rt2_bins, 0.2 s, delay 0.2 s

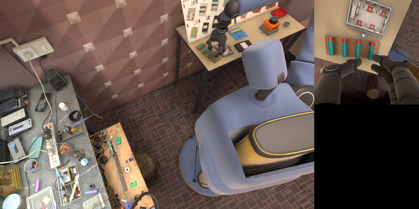R 595 -79 875, 1 2 -100, -88 -47 -2, 26, tips 0 -25 177, 15 23 178, -15 24 178. Base. Camera -231 432 1849, 47 -4 -88, -20 -98 -6

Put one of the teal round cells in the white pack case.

0 128 128 128 128 128 128 212 128 128 128 128 128 128 128 128 128 127 128 127
